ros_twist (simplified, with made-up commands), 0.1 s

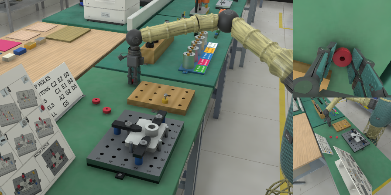R 764 -628 24, -1 0 -100, -32 -95 0, 34. Base. Camera 780 1008 815, -5 -88 -48, -100 4 3

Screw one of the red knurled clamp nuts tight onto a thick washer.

twist: {linear: {x: 0.001, y: 0.000, z: 0.036}, angular: {x: 0.00, y: 0.00, z: 0.00}}
gripper: {position: 0.028}
cmd_vel: {linear: {x: 0.000, y: 0.000}, angular: {z: 0.00}}
